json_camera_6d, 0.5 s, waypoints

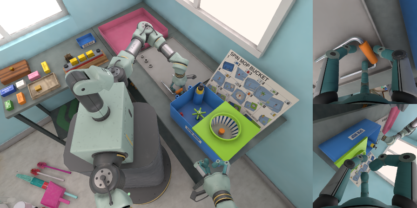R 202 231 696, -5 -46 89, 2 -89 -46, 9, tips 0 0 147, 16 9 108, -17 9 108. L 152 -99 1167, 7 51 86, 54 70 -46, 46, tips 0 31 147, 27 -16 147, -27 -15 147. Base. Camera 984, -8 -51 -86
{"right": {"position": [0.202, 0.231, 0.696], "rotation": [-0.999, 0.009, -0.053, 0.017, -0.888, -0.459], "gripper": 0.009, "thumb": [0.000, 0.000, 0.147], "index": [0.016, 0.009, 0.108], "middle": [-0.017, 0.009, 0.108]}, "left": {"position": [0.152, -0.099, 1.167], "rotation": [0.837, -0.499, 0.224, 0.542, 0.701, -0.464], "gripper": 0.046, "thumb": [0.000, 0.031, 0.147], "index": [0.027, -0.016, 0.147], "middle": [-0.027, -0.015, 0.147]}, "base": [0.000, 0.000, 0.000]}

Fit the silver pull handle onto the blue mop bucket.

{"right": {"position": [0.202, 0.230, 0.696], "rotation": [-0.999, 0.009, -0.053, 0.017, -0.888, -0.460], "gripper": 0.010, "thumb": [0.000, 0.000, 0.147], "index": [0.017, 0.010, 0.108], "middle": [-0.017, 0.009, 0.108]}, "left": {"position": [0.152, -0.098, 1.168], "rotation": [0.837, -0.499, 0.224, 0.542, 0.700, -0.464], "gripper": 0.030, "thumb": [0.000, 0.023, 0.147], "index": [0.019, -0.011, 0.147], "middle": [-0.020, -0.011, 0.147]}, "base": [0.000, 0.000, 0.000]}
